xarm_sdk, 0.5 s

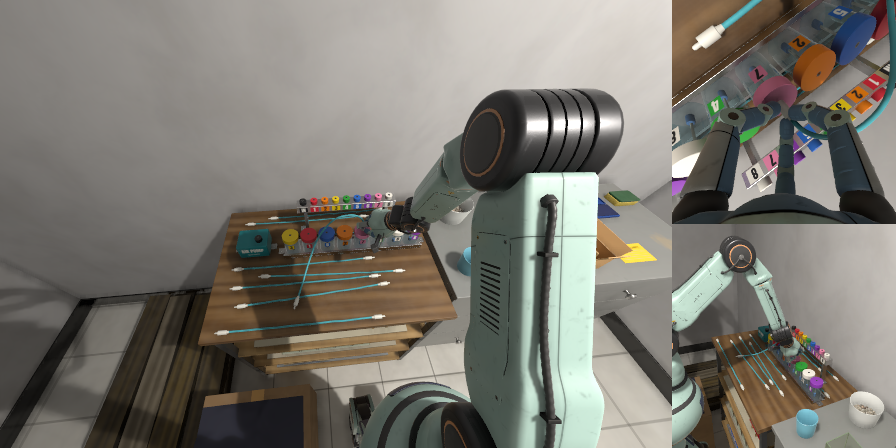R 549 45 920, 52 36 -78, 64 44 63, 10, tips 0 -13 146, 9 9 143, -9 9 143. Base. Head -6 50. Camera 45 202 1552, 64 -7 -76, -11 -99 0
arm.set_servo_cartesian([548.9, 45.4, 919.6, 141.1, -0.1, 124.6])
arm.set_gripper_position(60)
arm.move_thumb(0.0, -13.0, 146.4)
arm.move_index(9.0, 9.3, 143.1)
arm.move_middle(-9.1, 9.4, 143.0)
base.move(0.0, 0.0, 0.0)
head.move(-6.0, 50.0)

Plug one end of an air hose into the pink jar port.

arm.set_servo_cartesian([551.2, 47.5, 924.3, 142.1, -0.3, 124.5])
arm.set_gripper_position(29)
arm.move_thumb(0.0, -13.3, 146.5)
arm.move_index(-9.1, -1.8, 131.6)
arm.move_middle(8.8, -1.7, 131.4)
base.move(-0.2, 0.0, 0.0)
